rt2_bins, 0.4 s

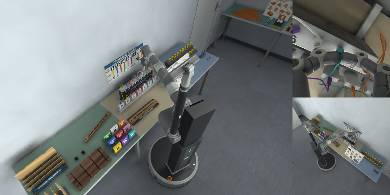R 829 -45 153, 4 4 -100, 73 -69 0, 1, tips 0 -15 155, 30 119 162, 0 9 157, -30 116 164. Base. Camera -527 623 1442, 58 -29 -76, -45 -89 0

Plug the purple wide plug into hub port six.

0 127 128 123 128 128 128 235 128 122 133 128 136 123 128 141 135 128 136 121 128 128 128
